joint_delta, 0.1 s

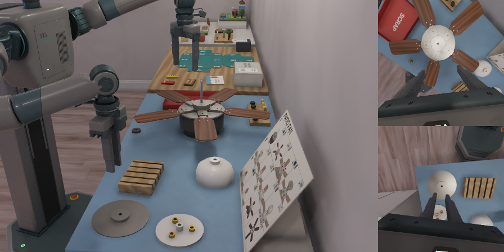R joints 68 55 -59 98 -101 104 -144, 602 -404 198, 0 0 -100, -3 100 0, 28. L joints 114 37 -107 100 -71 85 122, 602 194 331, 0 0 -100, 89 -46 0, 104. Torso joints 714. Base. Camera 1141 -1216 771, -32 85 -43, 94 34 -1

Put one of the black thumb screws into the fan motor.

R502493498495497503501500 L496502499493499500491500 B521524500
